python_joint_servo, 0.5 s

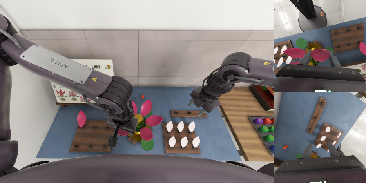R joints 124 67 -135 123 -72 4 21, 384 -301 230, 0 0 -100, -86 -51 0, 52. L joints 107 20 -111 133 -69 5 2, 275 58 230, -4 3 -100, 32 95 1, 58. Torso joints 832. Base. Head 0 54. Camera 128 -3 741, 58 0 -81, 0 -100 0
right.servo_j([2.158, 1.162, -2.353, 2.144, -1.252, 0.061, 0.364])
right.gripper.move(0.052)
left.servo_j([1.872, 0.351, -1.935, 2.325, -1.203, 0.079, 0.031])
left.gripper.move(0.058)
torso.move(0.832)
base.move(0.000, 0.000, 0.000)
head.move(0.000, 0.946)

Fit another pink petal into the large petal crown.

right.servo_j([2.159, 1.161, -2.352, 2.146, -1.253, 0.062, 0.366])
left.servo_j([1.859, 0.266, -1.946, 2.273, -1.175, 0.070, -0.177])
left.gripper.move(0.048)
head.move(0.002, 0.946)
